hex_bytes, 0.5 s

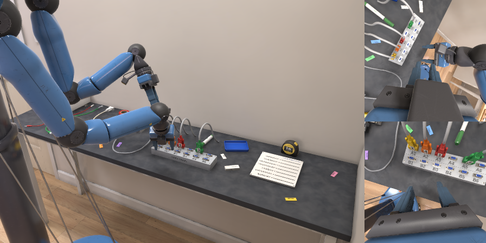R -91 698 1120, 2 91 42, 100 0 -5, 58. L -124 534 1193, 32 86 -40, -17 -36 -92, 24. Base. Camera 1610, -1 46 89, 100 2 0

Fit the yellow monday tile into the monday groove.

800800800800800800620800800800800800800BF2B655D7800
